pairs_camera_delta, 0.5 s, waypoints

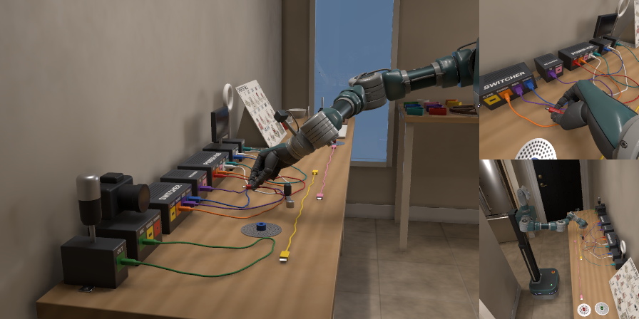R 36 64 1334, -54 84 -6, -40 -20 89, 0, tips 16 35 124, 16 56 126, 7 45 63, -10 43 56, -22 42 50. Base. Camera 454, -2 -97 -23

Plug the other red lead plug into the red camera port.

position x=-4 y=-3 z=-4 rotation rx=+0.1 ry=+4.6 rz=+1.7 grip=-1 thumb thumb_x=+2 thumb_y=+12 thumb_z=-4 index index_x=+2 index_y=-12 index_z=-5 middle middle_x=+0 middle_y=+0 middle_z=+0 ring ring_x=+0 ring_y=+0 ring_z=+0 little little_x=+1 little_y=+0 little_z=+0
